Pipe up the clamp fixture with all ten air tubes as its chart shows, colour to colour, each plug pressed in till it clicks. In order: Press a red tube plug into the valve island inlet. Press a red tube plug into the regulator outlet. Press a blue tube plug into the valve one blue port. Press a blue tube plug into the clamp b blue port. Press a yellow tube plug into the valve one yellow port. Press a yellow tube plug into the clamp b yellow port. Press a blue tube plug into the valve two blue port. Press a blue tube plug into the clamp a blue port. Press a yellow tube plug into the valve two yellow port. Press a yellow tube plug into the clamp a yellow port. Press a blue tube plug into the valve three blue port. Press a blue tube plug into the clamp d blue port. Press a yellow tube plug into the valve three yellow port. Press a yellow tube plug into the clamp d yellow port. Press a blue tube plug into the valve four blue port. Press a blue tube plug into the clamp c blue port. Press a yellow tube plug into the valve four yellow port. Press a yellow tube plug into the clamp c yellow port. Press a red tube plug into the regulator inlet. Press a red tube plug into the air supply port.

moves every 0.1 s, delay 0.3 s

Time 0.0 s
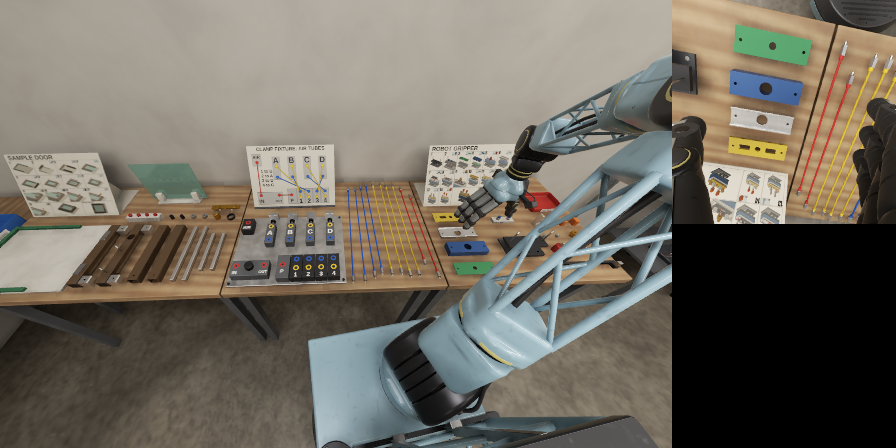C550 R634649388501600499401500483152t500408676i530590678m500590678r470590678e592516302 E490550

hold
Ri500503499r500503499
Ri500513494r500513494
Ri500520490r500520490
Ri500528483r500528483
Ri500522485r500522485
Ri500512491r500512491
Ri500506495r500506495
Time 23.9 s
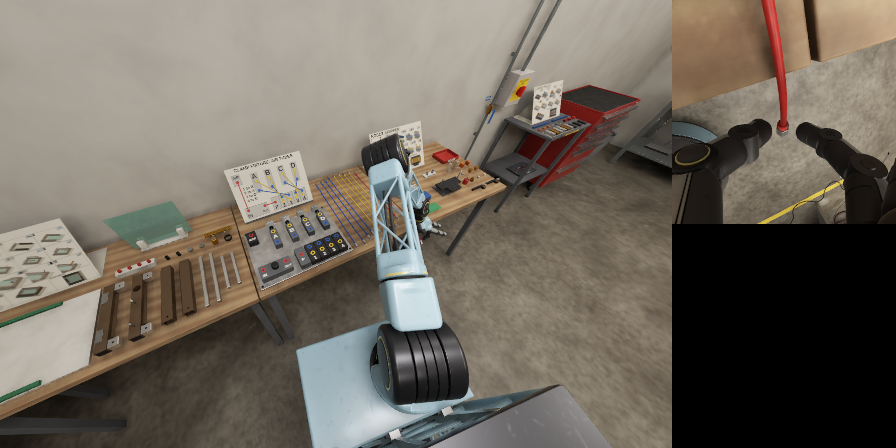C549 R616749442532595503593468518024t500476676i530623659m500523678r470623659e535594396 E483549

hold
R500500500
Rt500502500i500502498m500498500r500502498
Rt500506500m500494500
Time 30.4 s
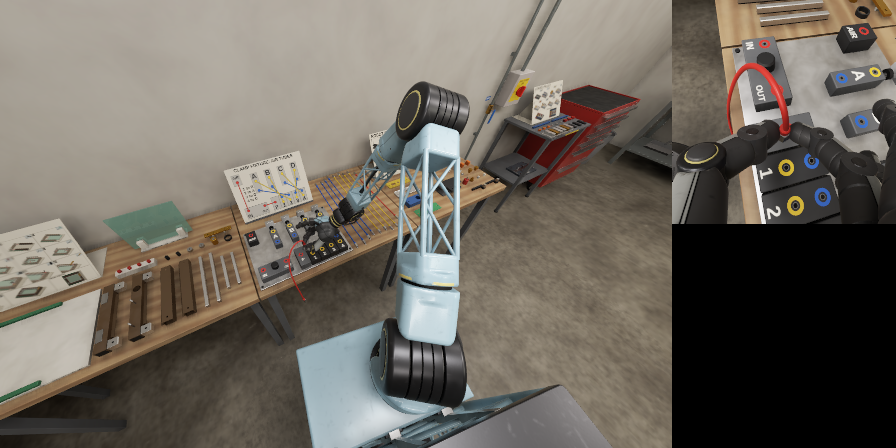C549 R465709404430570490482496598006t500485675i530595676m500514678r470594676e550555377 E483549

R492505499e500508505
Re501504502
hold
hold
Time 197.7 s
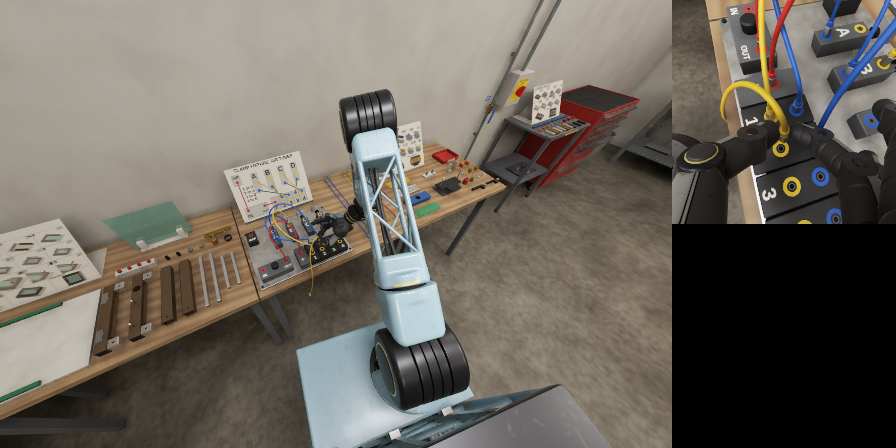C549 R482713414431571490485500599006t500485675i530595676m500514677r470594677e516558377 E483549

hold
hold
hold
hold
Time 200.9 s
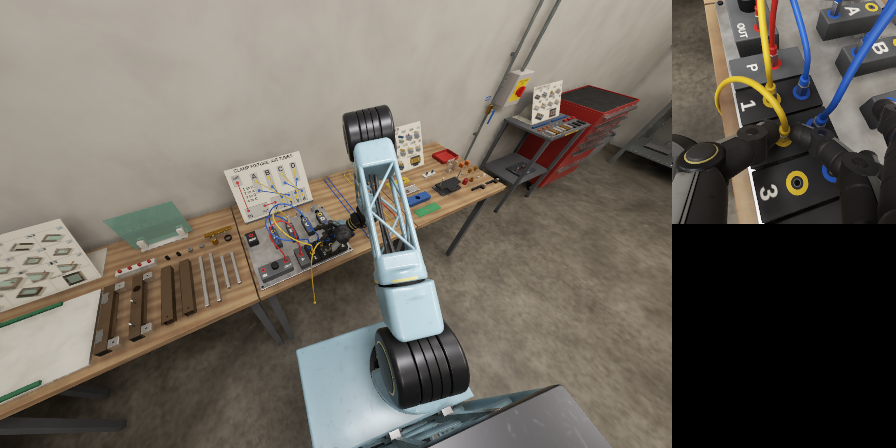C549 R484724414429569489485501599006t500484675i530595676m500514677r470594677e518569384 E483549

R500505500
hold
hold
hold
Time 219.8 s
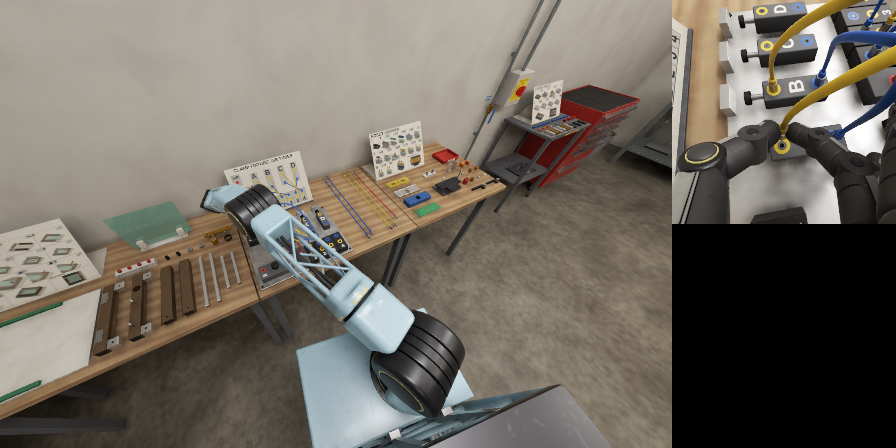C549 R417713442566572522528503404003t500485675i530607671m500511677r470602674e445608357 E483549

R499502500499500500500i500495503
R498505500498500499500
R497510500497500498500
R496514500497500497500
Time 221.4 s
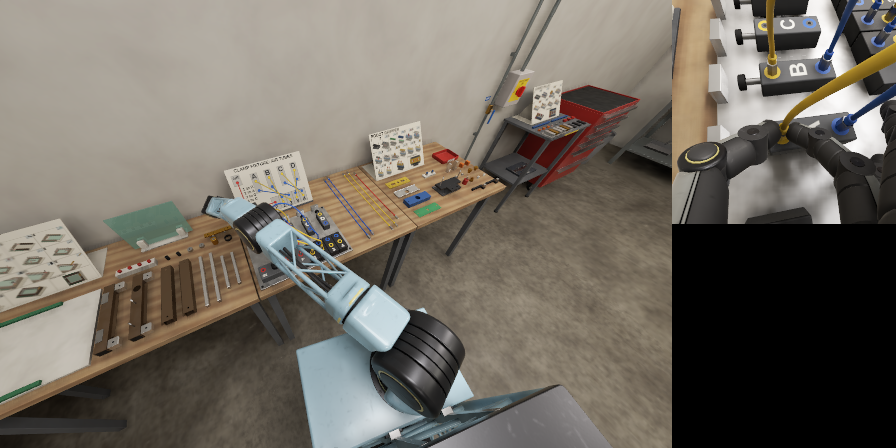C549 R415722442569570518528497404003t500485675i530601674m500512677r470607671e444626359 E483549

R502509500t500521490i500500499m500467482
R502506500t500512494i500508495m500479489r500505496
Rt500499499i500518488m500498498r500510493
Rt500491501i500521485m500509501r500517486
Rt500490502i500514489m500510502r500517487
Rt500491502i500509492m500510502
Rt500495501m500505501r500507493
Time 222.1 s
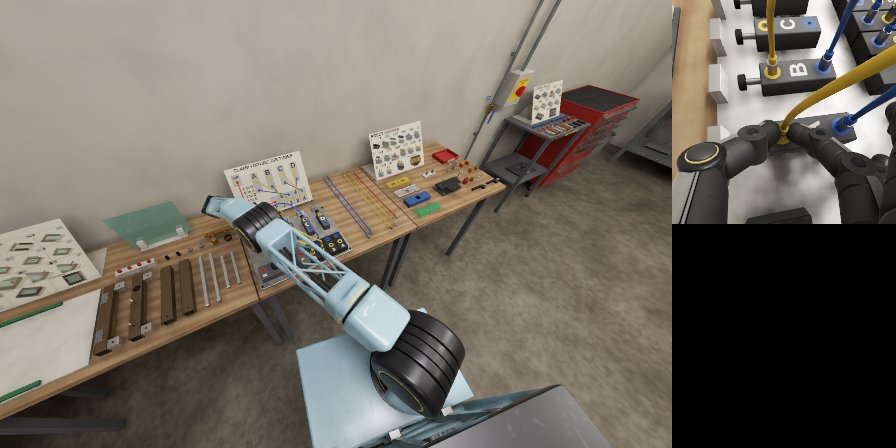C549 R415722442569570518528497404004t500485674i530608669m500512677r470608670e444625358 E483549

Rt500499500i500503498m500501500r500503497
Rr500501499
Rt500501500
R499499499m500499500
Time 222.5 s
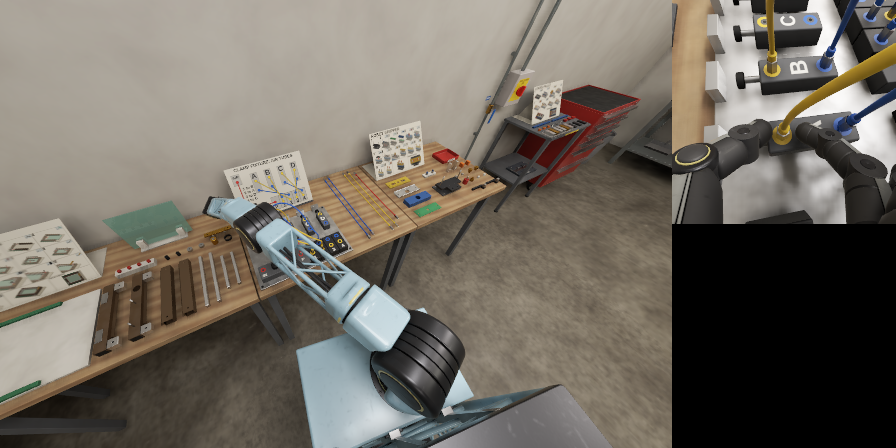C549 R415724442569571518528497404024t500475676i530624657m500523678r470624658e444626358 E483549

R497497499
R494494498
R491490498
R487486497
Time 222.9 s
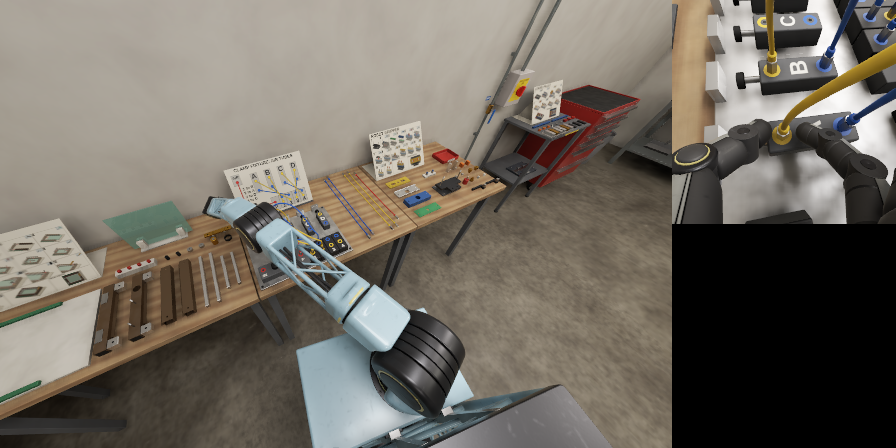C549 R415724442569571518528497404023t500476676i530625657m500522678r470625657e444625358 E483549

R485484496
R486486496
R490489497
R495494498
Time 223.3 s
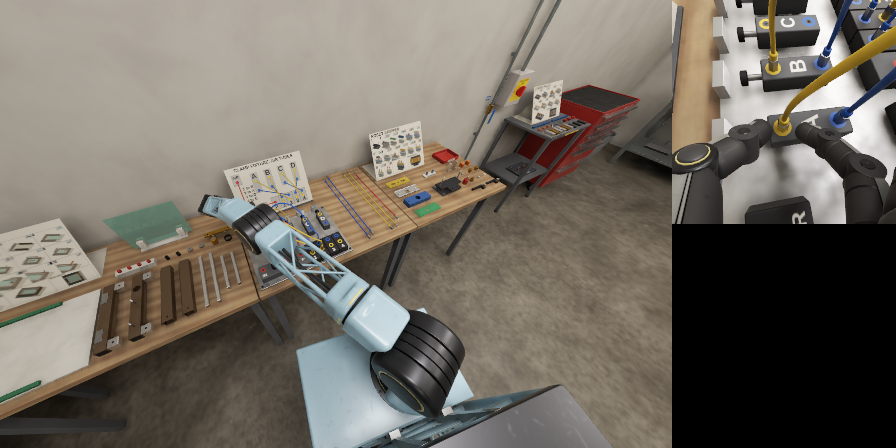C549 R412721441568571518528497404023t500476676i530625657m500522678r470625657e443626357 E483549

hold
hold
hold
R503502501
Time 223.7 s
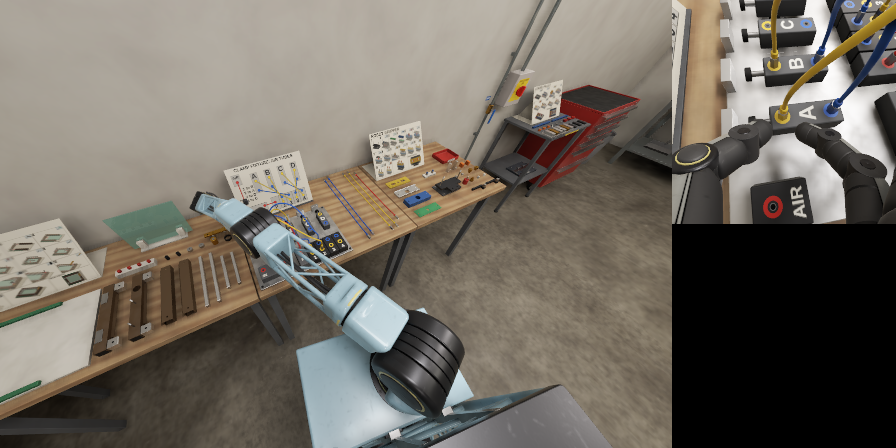C549 R407715439568571518528497404023t500476676i530625657m500522678r470625657e442628355 E483549

R506504502501500500500t500499500m500501500
R510508502502500501500
R513510502502500501500
R513510503502500501500
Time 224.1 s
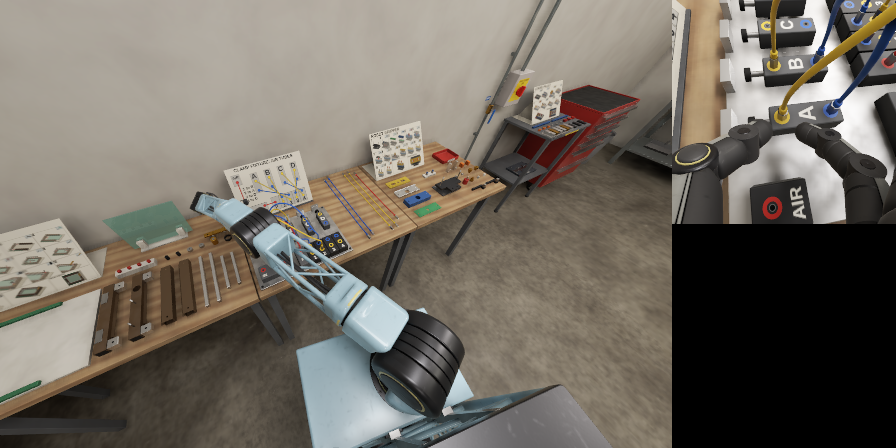C549 R408715440569571518528497404023t500476676i530625657m500522678r470625657e442628356 E483549

R511510503
R509509503
R508508502
R506506502
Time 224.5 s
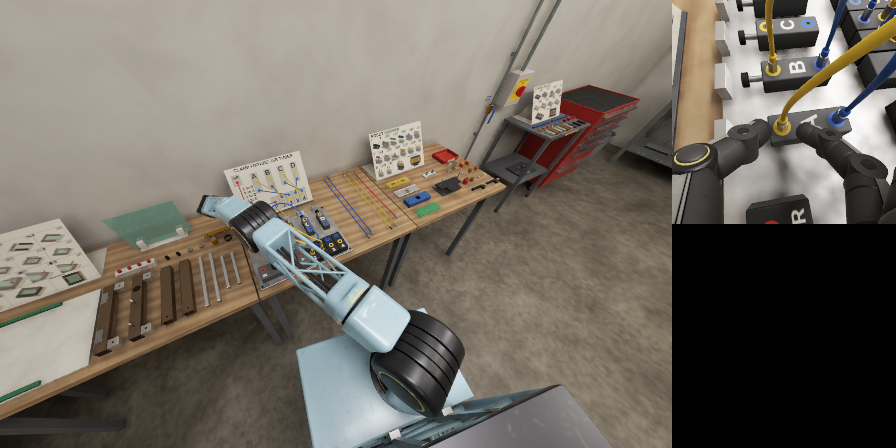C549 R412720441568571520528500404024t500475676i530625657m500523678r470625657e443622356 E483549

R504503501
hold
R501500500
hold
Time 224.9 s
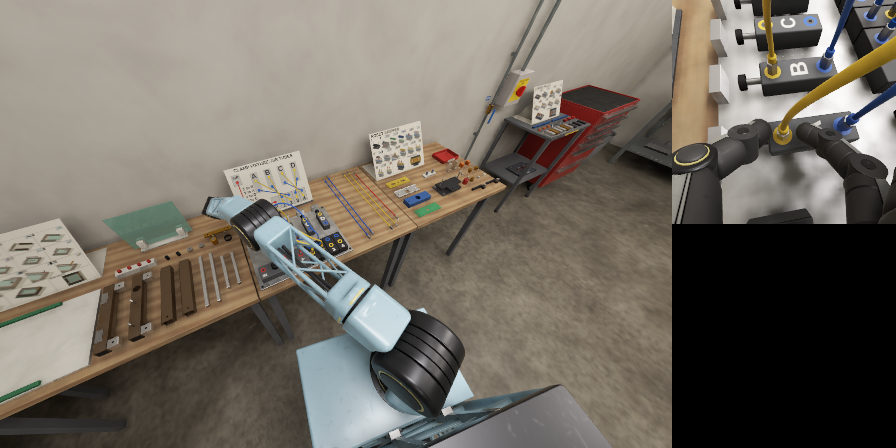C549 R415723442568571520528500404024t500475676i530625657m500523678r470625657e444622357 E483549

hold
Rt500502500m500498500
Rt500505500m500495500
Rt500505500m500495500
Rt500505500m500494500
Rt500505500m500494500
Rt500505500m500494500
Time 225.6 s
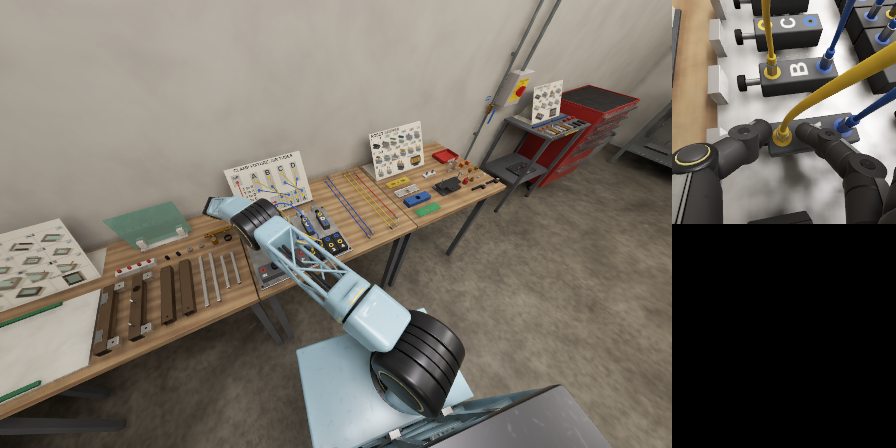C549 R416723442568571520528500404021t500477676i530625657m500521678r470625657e444621358 E483549

Rt500501500m500494500
Rt500505498i500499501m500492497r500499501
Rt500514494i500496503m500479490r500494505
Rt500523489i500492506m500467481r500493506
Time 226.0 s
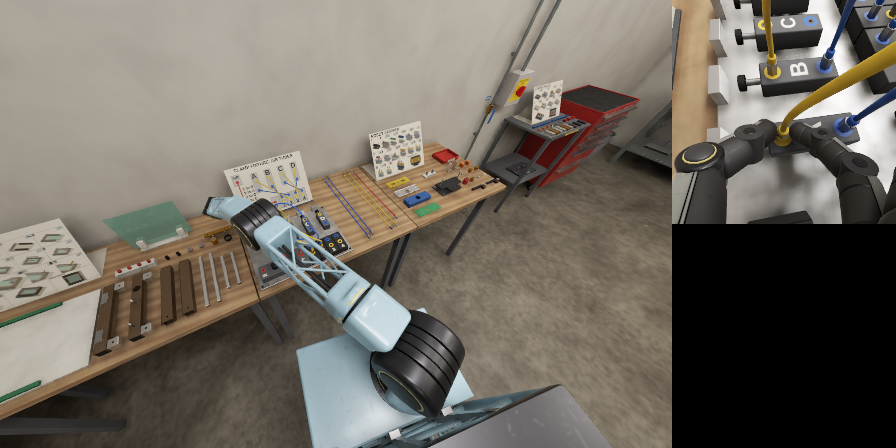C549 R416723442568571520528500404010t500481676i530625657m500515679r470625657e444621358 E483549

Rt500525488i500492506m500465479r500492506
Rt500525488i500492506m500464479r500492506
Ri500492506r500492506
Ri500492505r500492505
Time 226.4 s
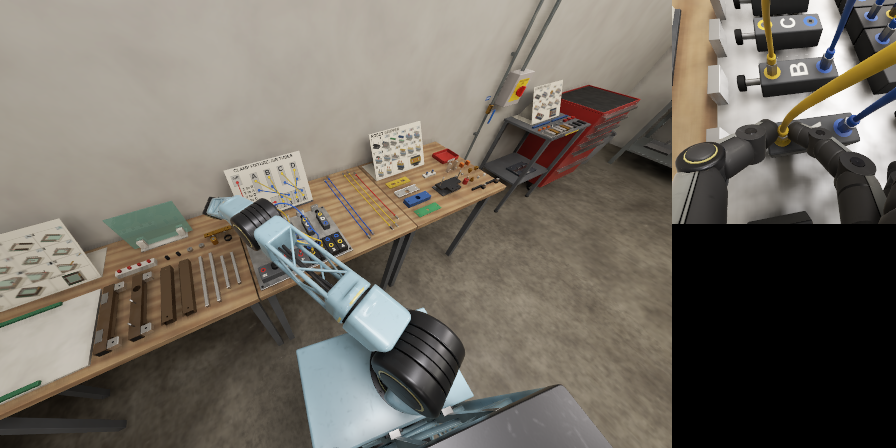C549 R416723442568571520528500404007t500483676i530619662m500513678r470619661e444621358 E483549

Ri500492505r500492505
Ri500492505r500492505
R500500500i500492505r500492505
R500501500i500492505r500492505
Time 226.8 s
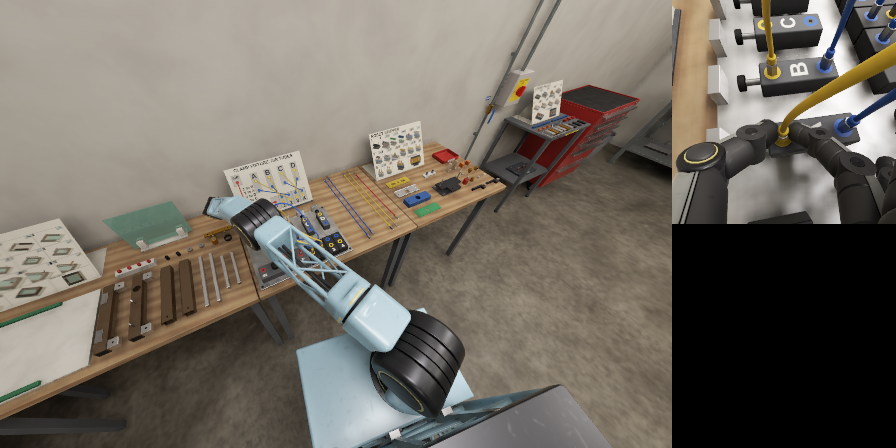C549 R416723442568571520528500404006t500483675i530609668m500513678r470609668e444621358 E483549

R500503500i500492504r500493504
R500504500499500501500
R500505500
R500506500i500498501
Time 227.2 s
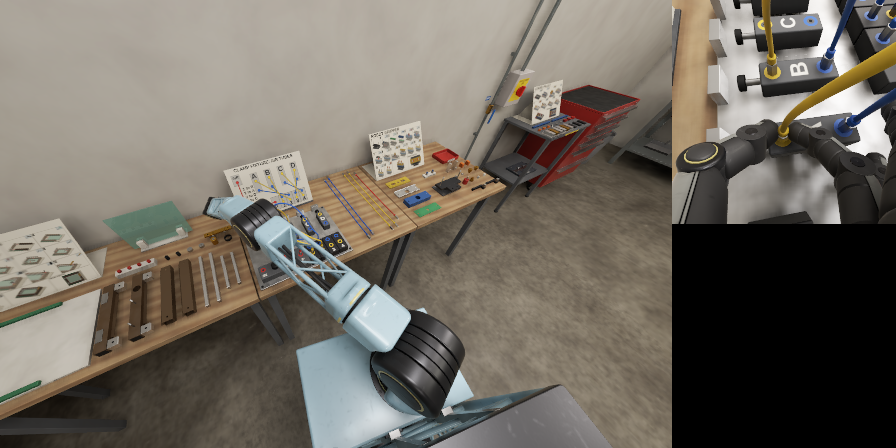C549 R416723442568571520528500404006t500483675i530600674m500513678r470600674e444622358 E483549

hold
hold
R500503500t500512495m500481491
R500501500t500499500i500501500m500499500
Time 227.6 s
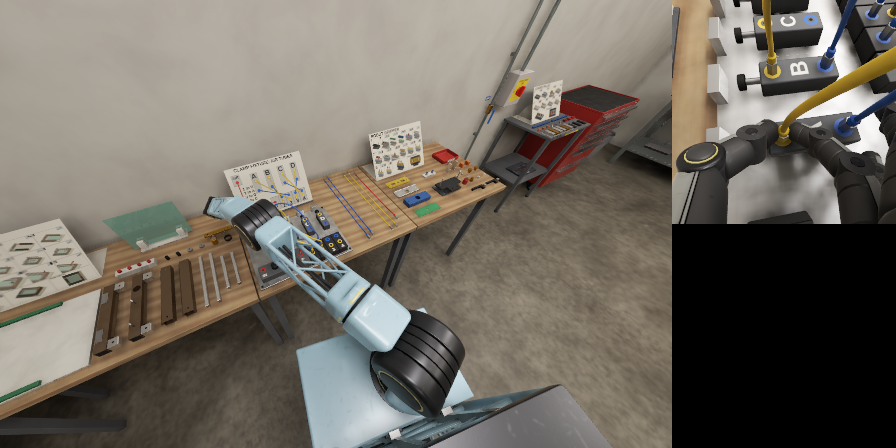C549 R416724442567571519528500404006t500484675i530596676m500513678r470597676e444622358 E483549

Rm500501500
Rt500499500
R501501500
Rt500499500m500500499
Rt500495500i500501499m500504500r500502499
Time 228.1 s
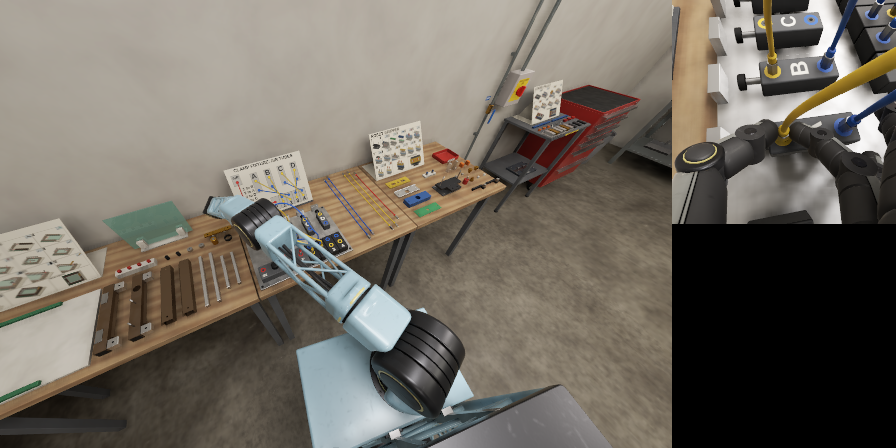C549 R416723442567571519528499404010t500482676i530596676m500515679r470597676e444622358 E483549

Rt500493500i500514492m500508500r500514492
Rt500493500i500517490m500507500r500520487
Rt500497500i500518489m500503500r500520486
R500499500t500501500i500515489r500514490
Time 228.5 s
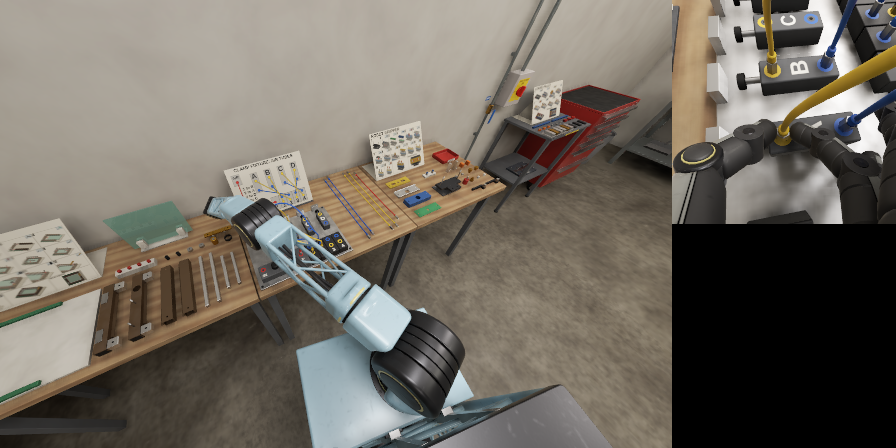C549 R416724442567572519528499404012t500481676i530596676m500516678r470597676e444622358 E483549

R498498499t500502500i500512491r500509493
R496495498i500508493r500505496
R490490496500499502500
R484483492499498504500i500502498r500502498
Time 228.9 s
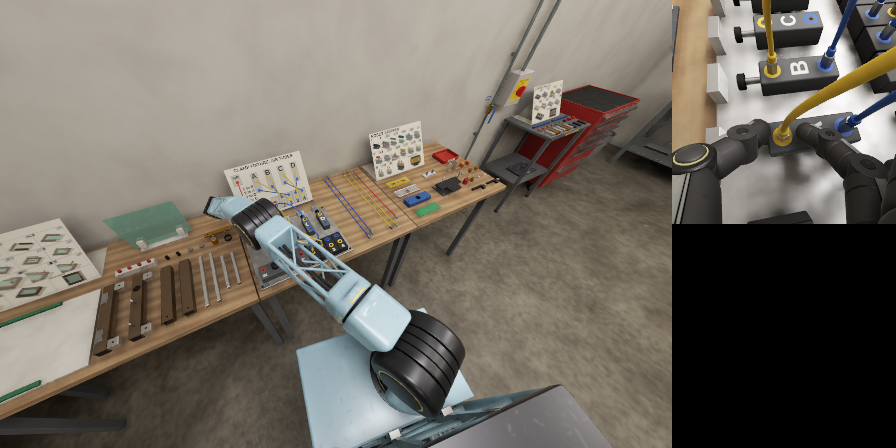C549 R416724442567572519528499404024t500475676i530616664m500522678r470619662e444621358 E483549

R475473486498496507500r500501499
R468465482497495509500
R466456478496496512500
R468450477495500513500e506448490
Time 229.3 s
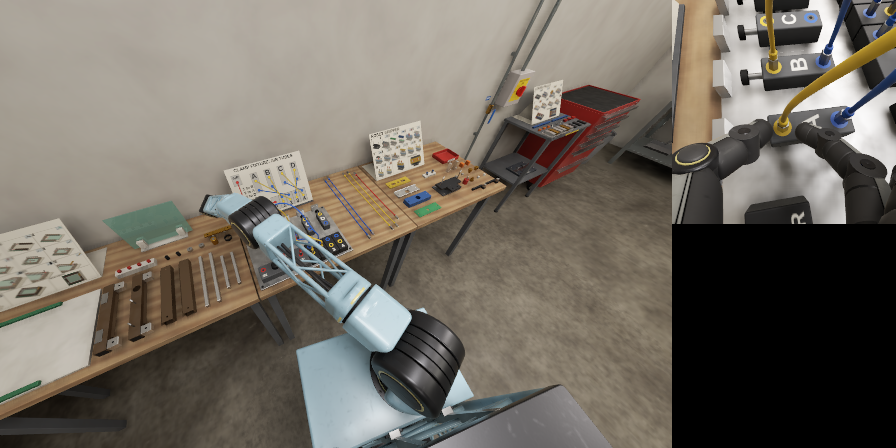C549 R412720440565573520529500404022t500476676i530624657m500522678r470624658e444618357 E483549

R474441478496507512500
R482436479496516511500m500499500
R496434483497525509500
R510435489498531507500t500501500m500498500
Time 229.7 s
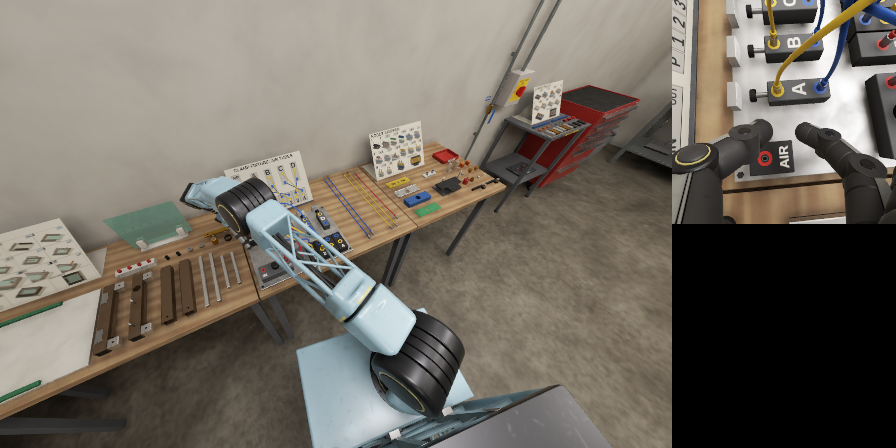C549 R398703432552583519534500406022t500476676i530624657m500522678r470624657e444597352 E483549

R523442493499535506500t500502500i500500501m500496499r500499501
R533451496499537505500t500505498i500496504m500492497r500495504
R544460501499538504500t500502500i500499500m500498500r500500499
R552466505500538504500t500502499m500497499r500500499
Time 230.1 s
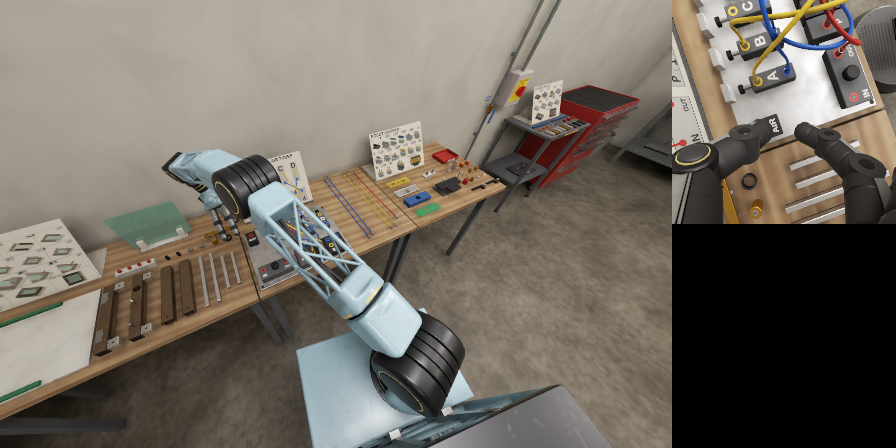C549 R394676424543590503503501400021t500477676i530624657m500521678r470624657e451581352 E483549

R560475510500536503500t500507498i500499501m500490497r500497503
R567483513500533502500t500501501i500504496m500499501r500502499
R574492518499531501500t500499501m500502501e542471506
R579497521499530500500t500503499i500502498m500497499r500499501
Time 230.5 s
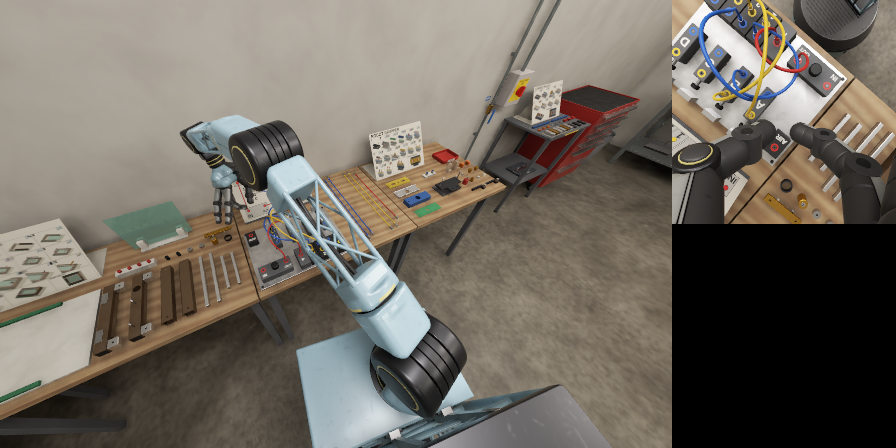C549 R411659422532593484452501412014t500480675i530620661m500516677r470622658e466562354 E483549

R581500523499528500500t500499501i500505496m500501501r500501499
R580501523499528500500t500503501m500499502
R576503522500529500500t500498501m500503501r500502498
R569505520501530500500t500504499i500501499m500493498r500498502e531492507
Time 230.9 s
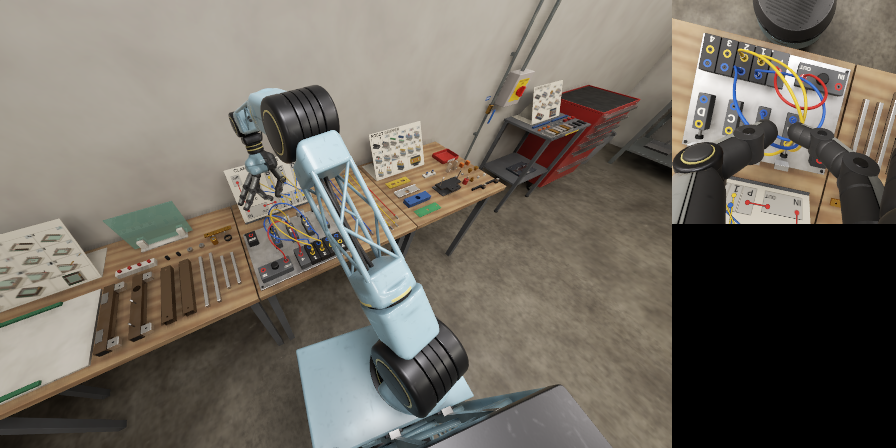C549 R436654428520594473421500439009t500481675i530620661m500514677r470624658e484548356 E483549

R558508517501532500500t500501500i500502498m500499500r500501499
R546511516502534499500t500501500m500499500
R537515515503536499500t500506498i500501499m500493497r500498502
R530517514504537499500t500500501i500503497m500500501r500502498
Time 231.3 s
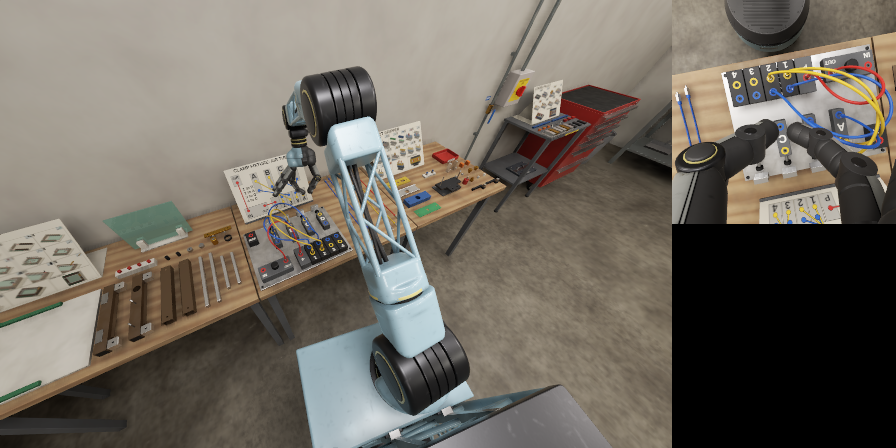C549 R472656437505594467402500482006t500483676i530622659m500512677r470624658e500543360 E483549

R528517512504538498500t500503501m500498502
R527517512504538498500t500503501m500499502
R527518512504538498500t500504500e503497498
R527518512503538497500t500501499
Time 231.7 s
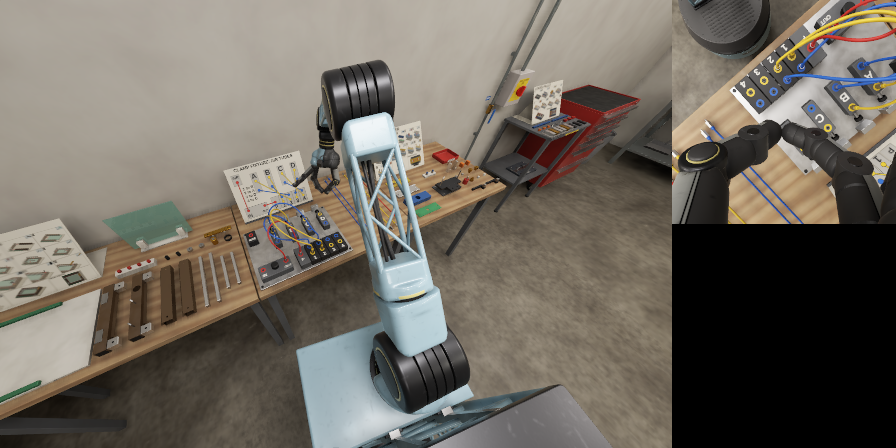C549 R488661444490595472406500535000t500486675i530621661m500508676r470621660e508542362 E483549

R525517512503538496500t500507497i500502498m500488495r500501499
R525518512503538496500t500503499i500496503m500494498r500495504
R525521511503538496500t500505498i500494505m500492496r500493506
R524524511503537496500t500503499m500495498r500495504
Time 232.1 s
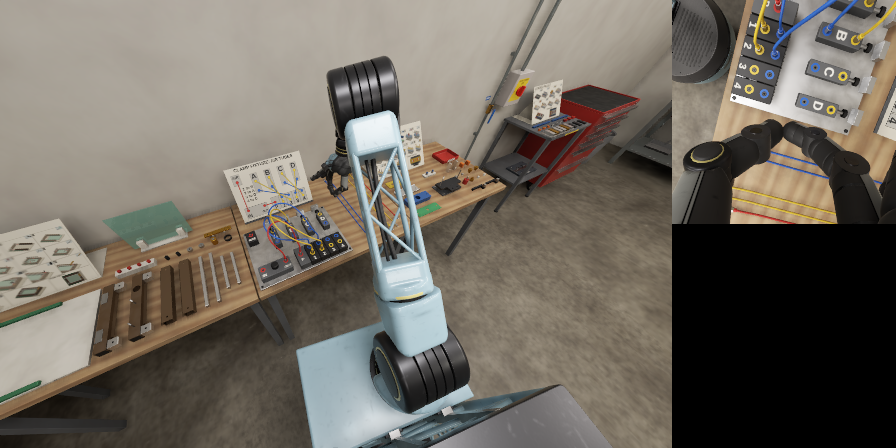C549 R499669449481597485440501580000t500487676i530621661m500508679r470622660e510541361 E483549

R523529511503537495500i500501499r500499500
R523533511504537494500t500502499m500496498r500501499e477516507
R522537512504537493500r500500499
R520539511503537492500r500497502
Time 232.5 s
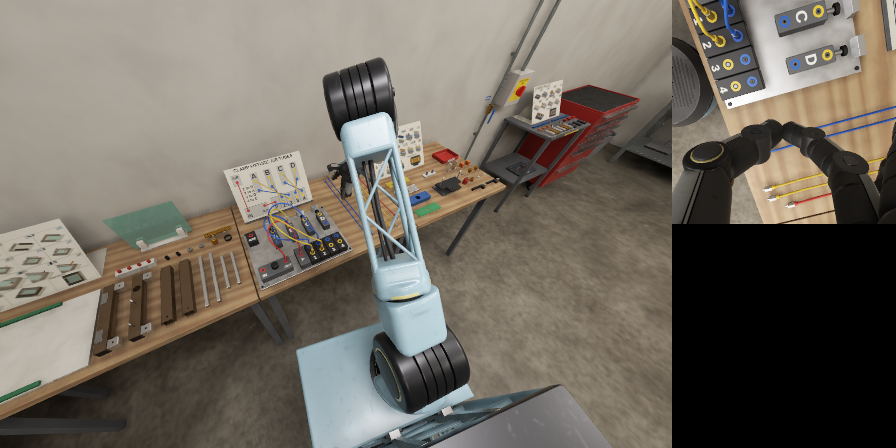C549 R510678454482598499491500600000t500488676i530614666m500507678r470615666e508542362 E483549

R521541512502538491500i500504497m500496498
R521541512502537491500r500497502
R518543511501533492500
R515543510500528493500t500502499
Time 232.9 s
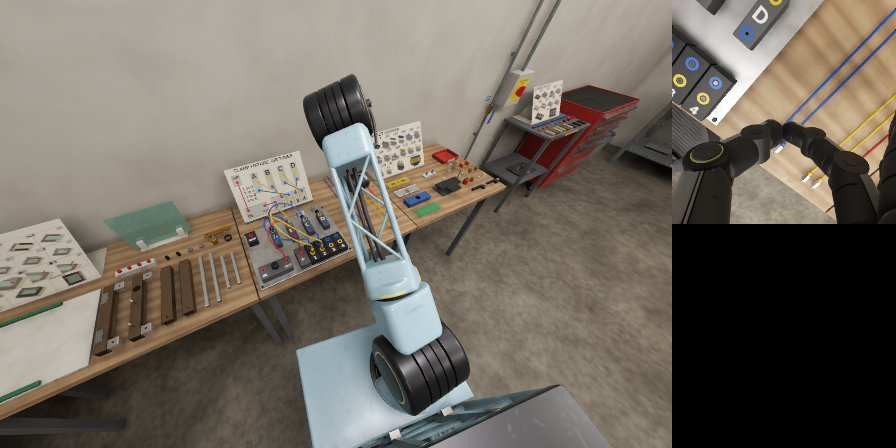C549 R520693459494599510545494589000t500487676i530612667m500507678r470613666e499552367 E483549

R511541507500520495500e477548515
R506537504500513497500e485539512
R502527502500506498500e493525508
R502517501m500497498
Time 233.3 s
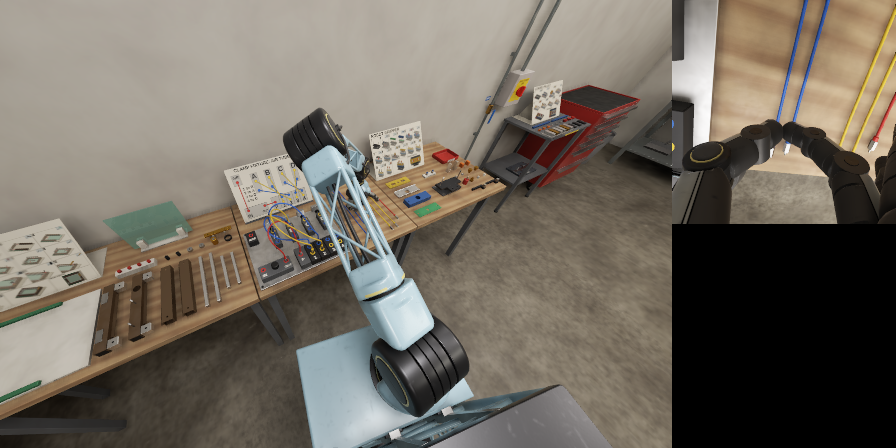C549 R529710464510599509581487557000t500487676i530615665m500507678r470610668e486571374 E483549

R500508500
R500503499
Rt500501499
hold
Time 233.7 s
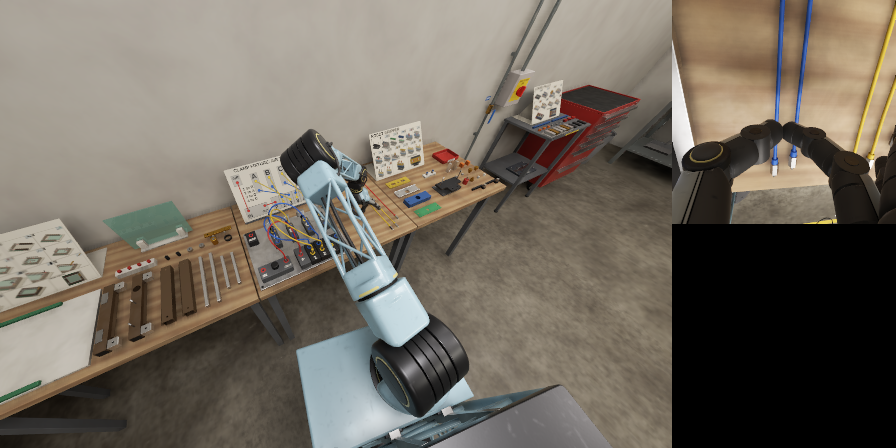C549 R531722465514599507587485547000t500487676i530615665m500507678r470610668e482583378 E483549

R500501500
R500504500
R500510500
R501518500
R501524500
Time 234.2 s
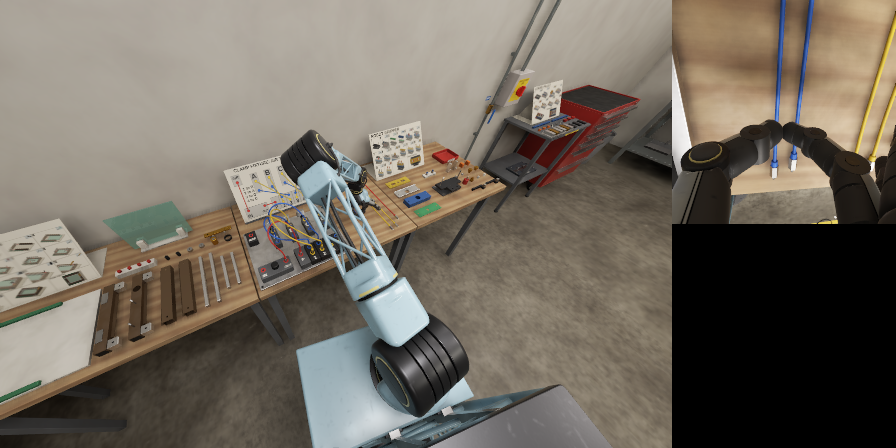C549 R531723465514599507587485547000t500487675i530615665m500507677r470610668e482583378 E483549

R501525500
R501522499
R501516500501501500500
R501511499
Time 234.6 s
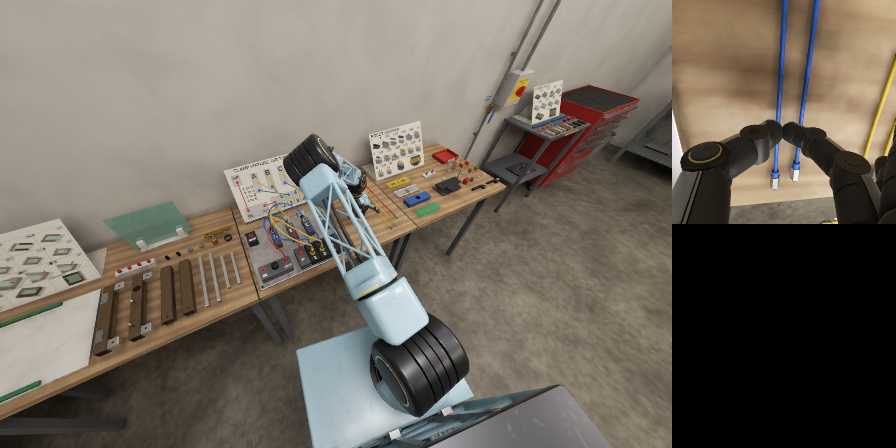C549 R531729465514599507587485547000t500487675i530615665m500507677r470610668e483588380 E483549

R502506495
R506504489t500505498i500502498m500491496r500501499
R512504480t500512495i500501499m500478489r500499500
R516503472t500520490i500499500m500467480r500495503e504486497
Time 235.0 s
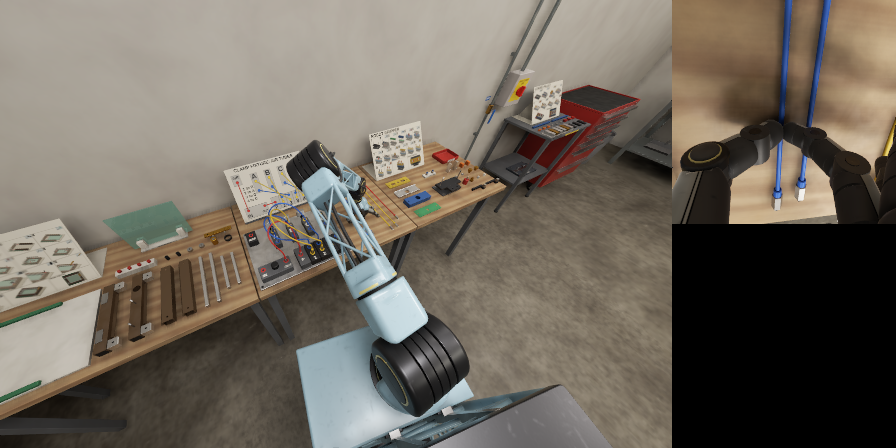C549 R531737465514599508587484546000t500488675i530615665m500507677r470610668e484592382 E483549

R518503467t500520490i500498501m500466479r500493504
R518503465i500498501m500466479r500493504
R519502464i500499500r500492504
R519502464r500493504
